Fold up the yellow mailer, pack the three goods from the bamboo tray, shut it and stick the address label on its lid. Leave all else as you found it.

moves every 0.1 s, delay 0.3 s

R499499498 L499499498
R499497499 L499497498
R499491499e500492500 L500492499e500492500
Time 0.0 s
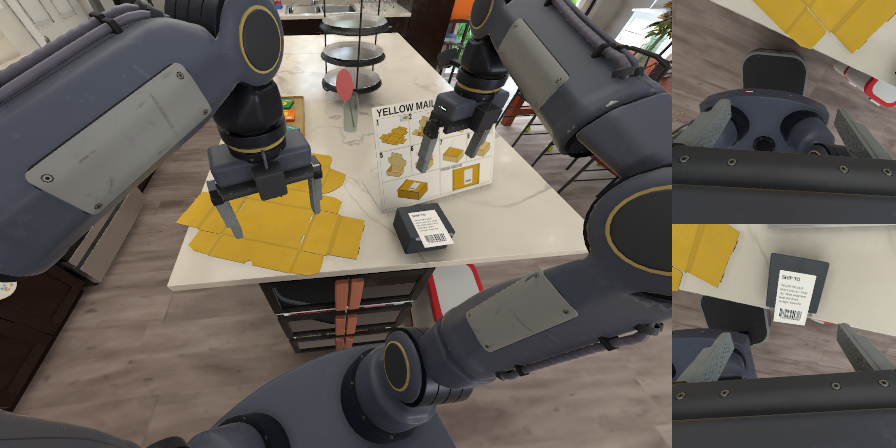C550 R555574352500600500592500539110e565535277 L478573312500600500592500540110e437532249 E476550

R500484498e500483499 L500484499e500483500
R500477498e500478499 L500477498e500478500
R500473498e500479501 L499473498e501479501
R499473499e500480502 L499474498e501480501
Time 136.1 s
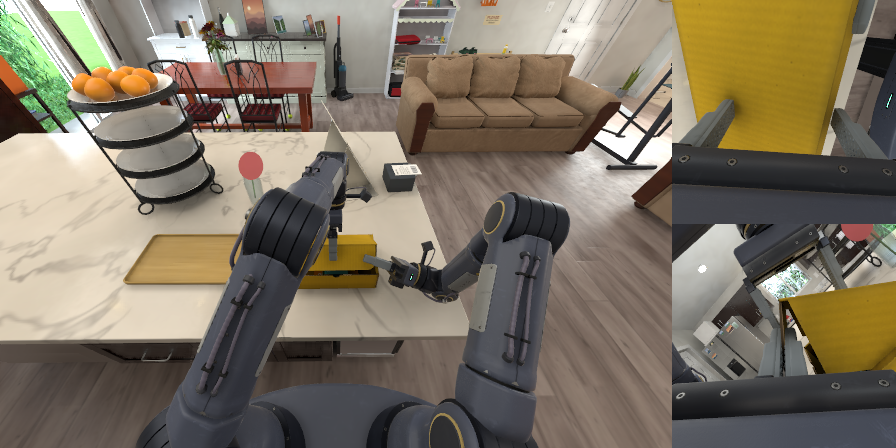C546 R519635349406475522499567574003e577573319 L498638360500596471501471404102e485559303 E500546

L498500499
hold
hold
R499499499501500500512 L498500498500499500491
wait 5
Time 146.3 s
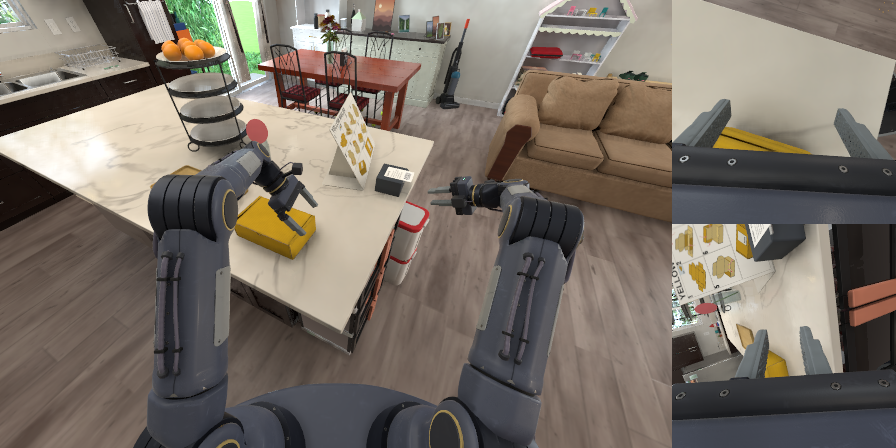C546 R581635412434550556538587468033e579573316 L481632382556582489476503403110e449559315 E500546

B498466518
B499479511
B500491505
B504490506
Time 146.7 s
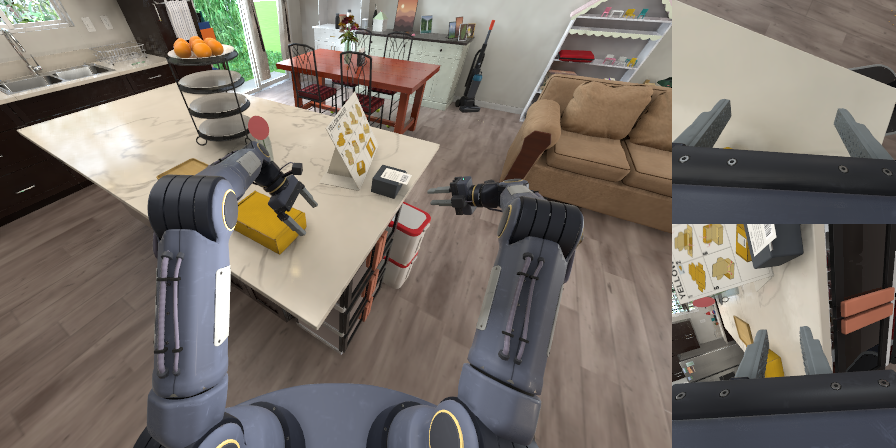C546 R580635412434550556538587467033e580573317 L481632382556582489476503403110e449559314 E500546

B511481512
B519468521
B525458526
B529451531
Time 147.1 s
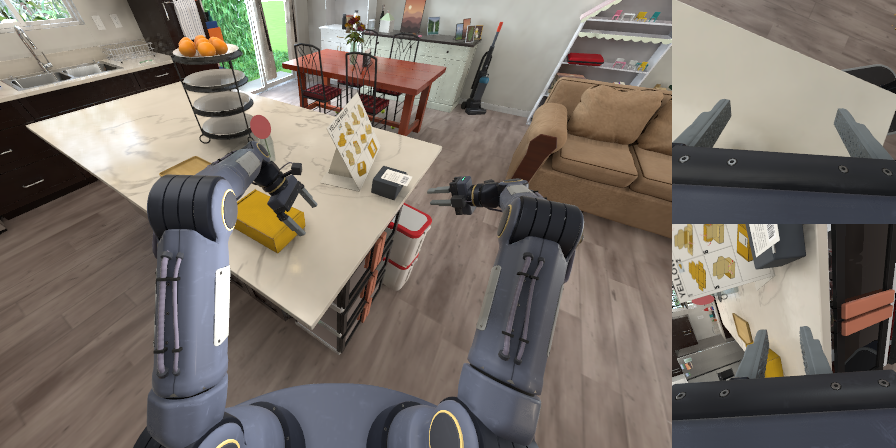C546 R581634412434550557538587468033e583573318 L481632383557582489476504403110e453559315 E500546

B531447534
B531448533
B529451531
B525458527
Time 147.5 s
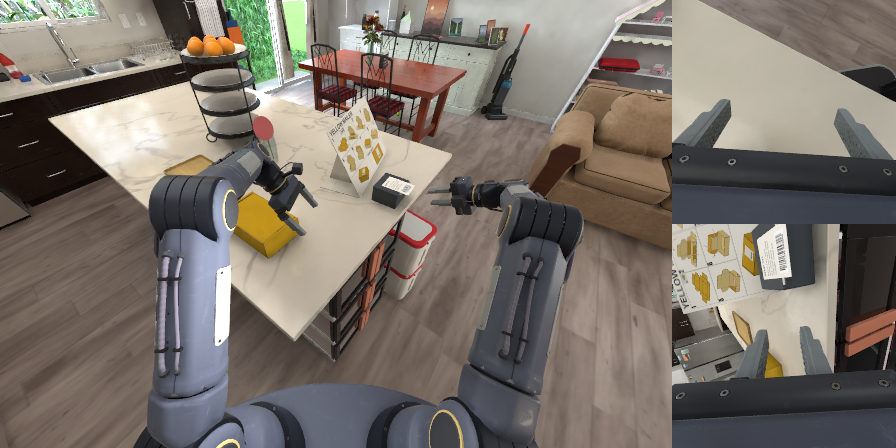C546 R581635412434550556538587467033e580573315 L481632382556582489476503403110e449559313 E500546

B519468520
B512480513
hold
hold
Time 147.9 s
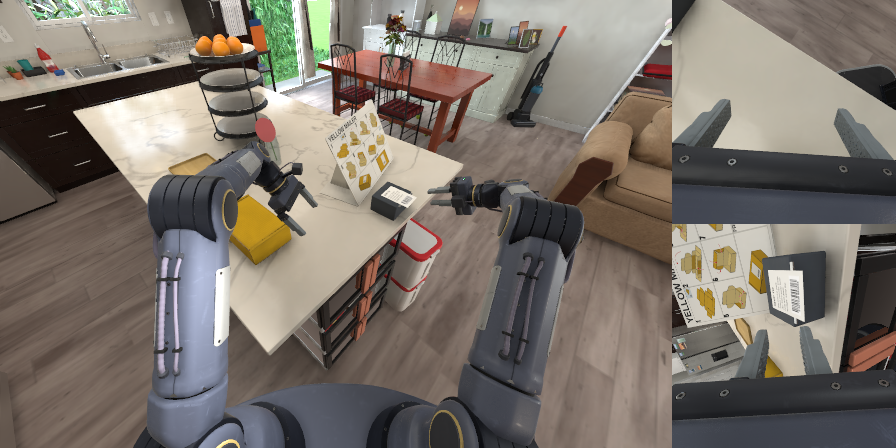C546 R580635411434550556538587467033e580573315 L481632382556582489476503403110e449559312 E500546

hold
hold
hold
hold
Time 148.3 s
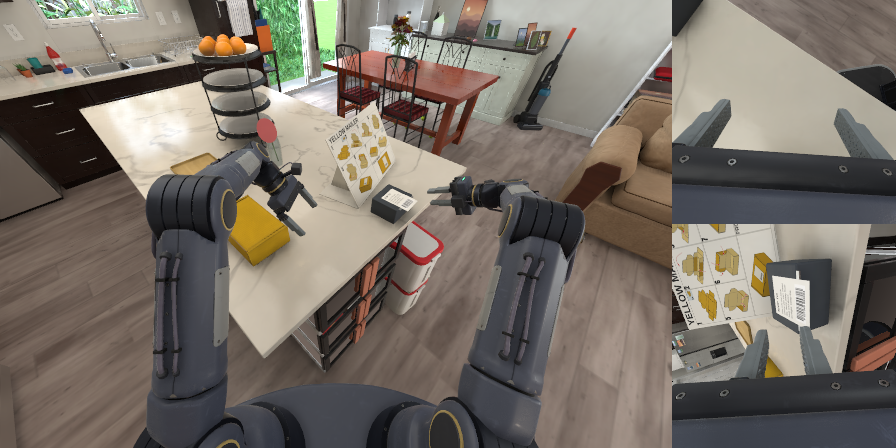C546 R581634411434550556538587468033e582573317 L481632382556582489476504403110e451558313 E500546

hold
R498502500
R491518506
R484534513
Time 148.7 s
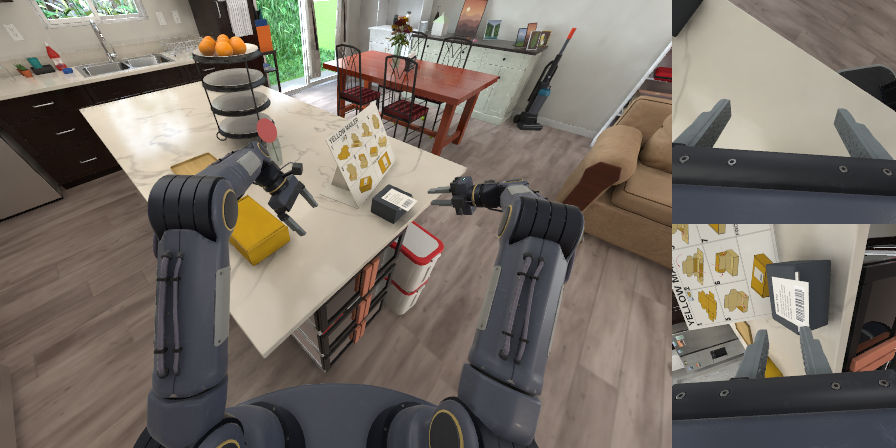C546 R581635411434550556538587467033e582573317 L481632382556582489476503403110e451559314 E500546

R480537516
R479529517
R480520515
R483510512
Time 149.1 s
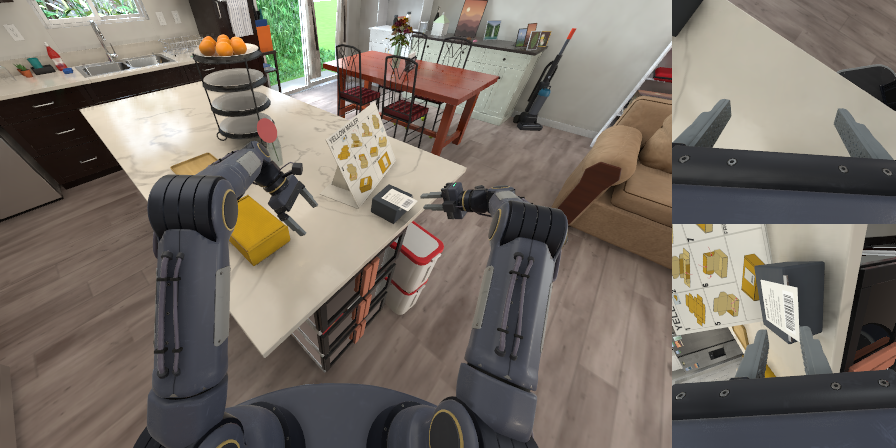C546 R577644415434550556538587467033e581578320 L481632382556582489476503403110e451559314 E500546

R490503506
hold
hold
hold
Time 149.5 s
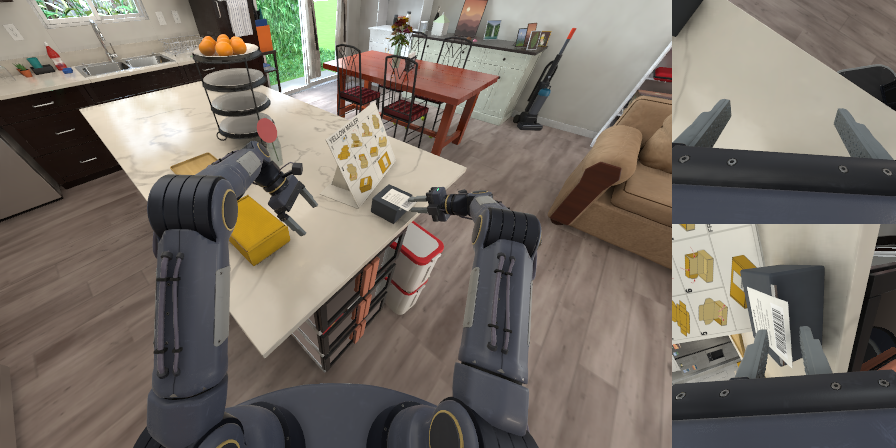C546 R569652422434550556538587468033e579586325 L481632382556582489476503403110e451559313 E500546

hold
hold
R500499499
hold
R500499499
hold
hold
R499499499500500500468
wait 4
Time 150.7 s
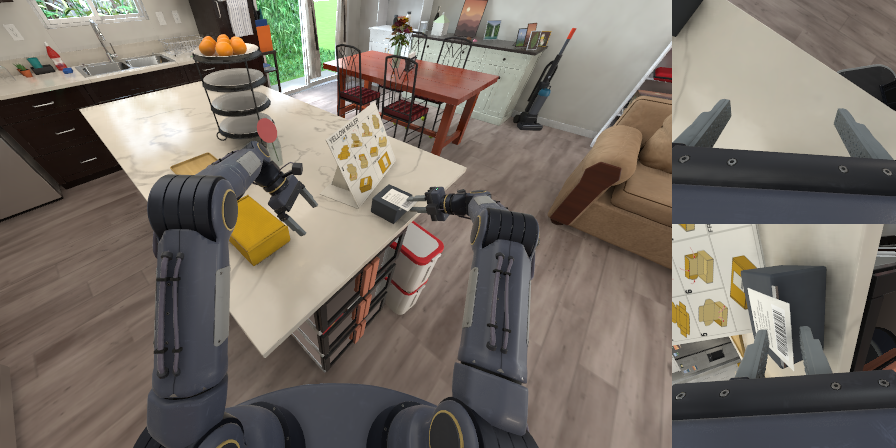C546 R569652422434550556538587467033e578587325 L481632382556582489476503403110e451559314 E500546

hold
hold
hold
R502504496
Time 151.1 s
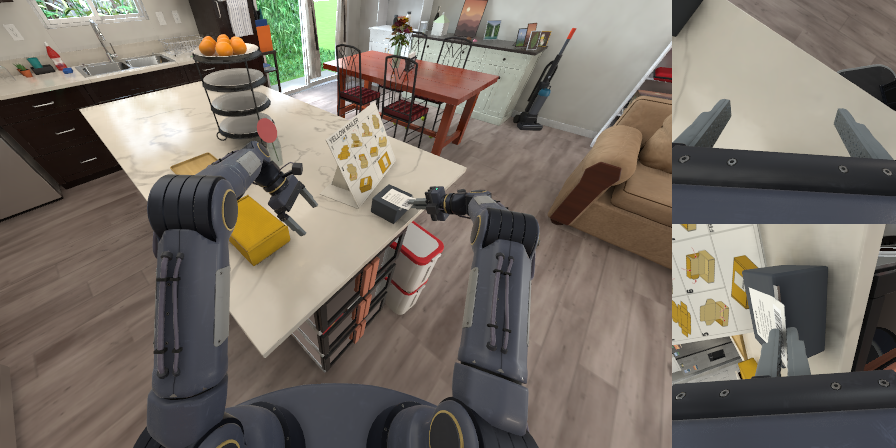C546 R569651422434549557537587468004e578587325 L481632382556582489476503403110e451559314 E500546

R506488493
R512471488
R517457483e500474488
R516454483
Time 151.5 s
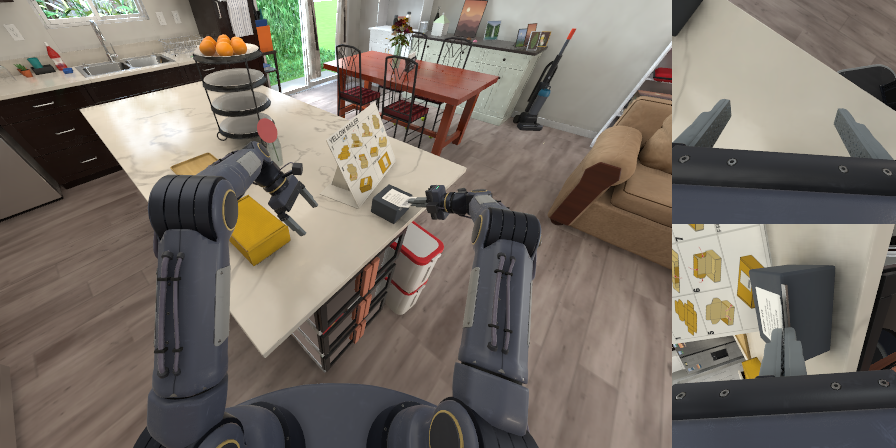C546 R569649422434548557537587468000e579585324 L481632382556582489476503403110e452559313 E500546

R515456485
R515458486
R516457485
R515459485
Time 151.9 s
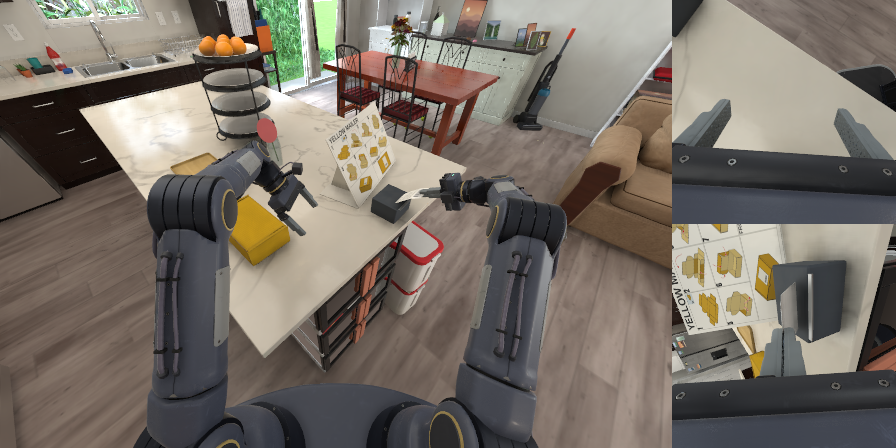C546 R576633417434550557538587468000e579576320 L481632382556582489476503403110e451559314 E500546

R509475490
R503490496
hold
hold
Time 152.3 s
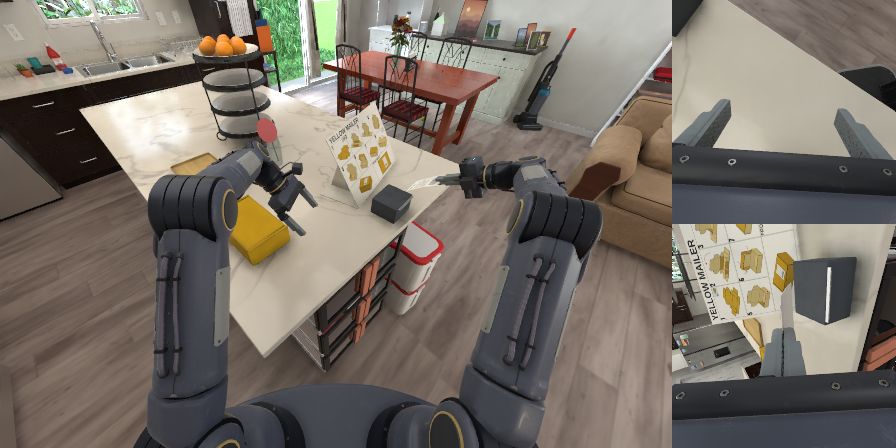C546 R582616411434550557538587467000e581567313 L481632382556582489476503403110e451559314 E500546

hold
hold
R498499499
hold
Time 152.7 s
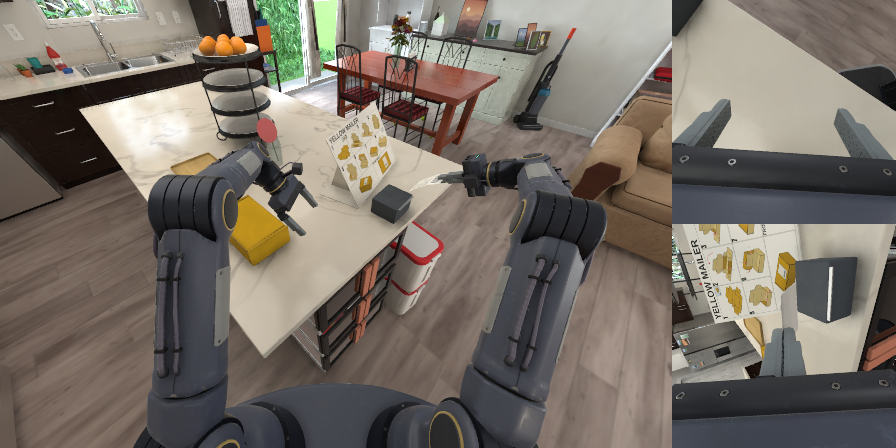C546 R583616411434550556538587467000e581567312 L481632382556582489476503403110e451559314 E500546

hold
R499499498
hold
hold
R498499499
